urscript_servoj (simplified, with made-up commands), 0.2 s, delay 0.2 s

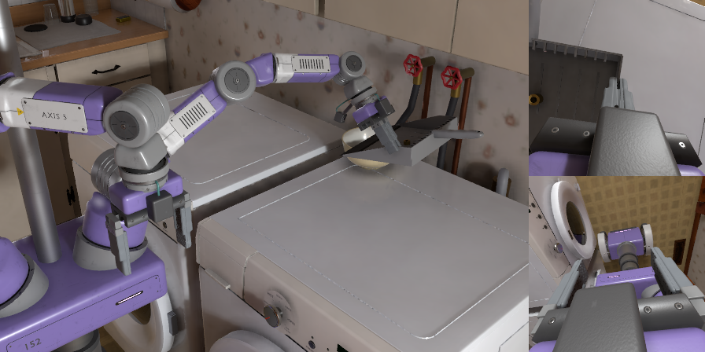R joints -45 32 -14 69 -10 90 33, 429 25 310, 0 0 -100, 0 -100 0, 94. L joints 93 37 34 46 11 65 -71, 274 772 181, 65 11 -76, 16 -99 0, 2. Torso joints 246. Camera 1130 -321 865, -68 55 -49, 63 77 -2
right: servoj([-0.7845, 0.5569, -0.2394, 1.2096, -0.1668, 1.5795, 0.5825])
right: rq_move(0)
left: servoj([1.6222, 0.6533, 0.5948, 0.7952, 0.1942, 1.1305, -1.2425])
left: rq_move(248)
set_torso([0.246])

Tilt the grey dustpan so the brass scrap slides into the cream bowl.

left: servoj([1.8187, 0.7329, 0.7704, 0.7248, 0.4080, 1.2117, -1.4723])
left: rq_move(255)
